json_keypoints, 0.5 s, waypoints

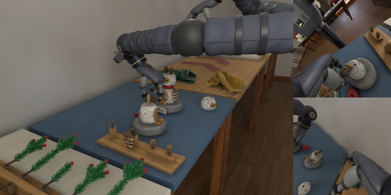R 479 -172 320, 0 0 -100, 100 0 0, 96, tips 15 -12 123, 21 106 124, 4 106 125, -13 107 122, -28 104 102. L 568 116 98, 4 -4 -100, 100 6 3, 15, tips 15 -25 124, 16 -65 125, 6 -45 63, -10 -43 56, -22 -42 51. Base. Camera 245 855 410, 40 -85 -35, -91 -42 -1
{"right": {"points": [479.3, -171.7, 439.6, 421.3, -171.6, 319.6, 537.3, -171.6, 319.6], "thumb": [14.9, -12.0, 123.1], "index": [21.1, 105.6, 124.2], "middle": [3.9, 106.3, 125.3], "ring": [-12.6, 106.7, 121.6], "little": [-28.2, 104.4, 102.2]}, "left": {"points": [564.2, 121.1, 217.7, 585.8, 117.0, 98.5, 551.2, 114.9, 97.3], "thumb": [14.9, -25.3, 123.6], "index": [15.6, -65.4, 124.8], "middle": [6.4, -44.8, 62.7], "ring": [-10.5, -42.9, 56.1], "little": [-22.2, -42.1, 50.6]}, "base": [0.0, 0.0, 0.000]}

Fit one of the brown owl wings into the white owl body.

{"right": {"points": [479.2, -171.8, 439.8, 421.2, -171.7, 319.8, 537.2, -171.8, 319.9]}, "left": {"points": [564.2, 120.7, 214.5, 578.6, 116.6, 95.0, 558.4, 115.4, 94.3], "thumb": [16.0, -35.4, 121.2], "index": [15.9, -56.5, 123.0], "ring": [-10.7, -43.2, 56.1], "little": [-21.8, -42.1, 50.5]}}
